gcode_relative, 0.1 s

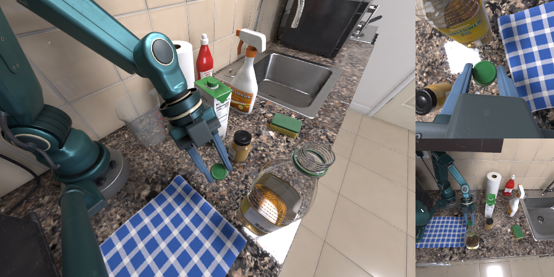R 184 -270 1024, 5 -49 -87, -91 33 -24, 35. Camera 58 -350 1311, 48 42 -77, 66 -75 0

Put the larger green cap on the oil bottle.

G91 G1 X0.2 Y-2.6 Z20.1 A0.2 B-1.1 C2.1 S25.3
